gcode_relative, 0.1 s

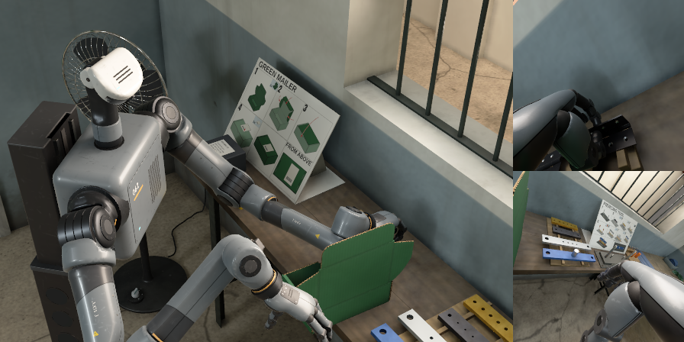R 541 -264 229, 0 0 -100, 100 0 0, 96, tips 17 -13 122, 29 106 123, 6 107 125, -18 107 121. L 716 254 35, 23 20 -95, -54 -79 -30, 0, tips 17 -38 107, 25 -54 108, 6 -45 63, -14 -43 56. Base. Camera 692 -1267 1414, -18 77 -61, 98 22 -1

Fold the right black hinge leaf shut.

T2 G91 G1 X-1.3 Y-0.3 Z-0.2 A0.0 B0.3 C0.1 S0.0
